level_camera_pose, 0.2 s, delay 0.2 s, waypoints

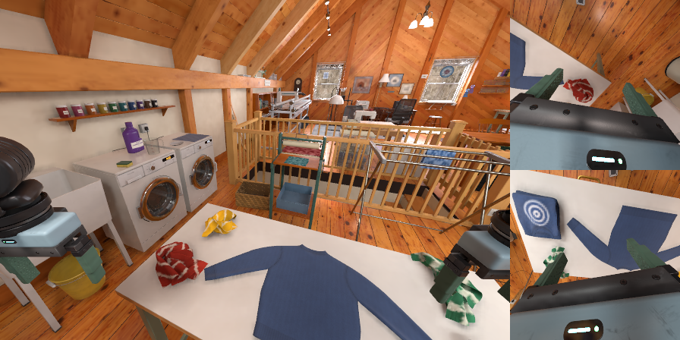R 376 320 186, 0 100 2, -100 0 0, 110. L -340 300 207, 0 100 2, -100 0 0, 110. Base. Head 0 25. Camera 1441, 0 42 91, 100 0 0
R594580297500600502400500500110 L415575302500600502400500500110 B500500500 E500500

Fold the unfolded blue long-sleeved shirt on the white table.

R594580297500600500400500500110 E499500
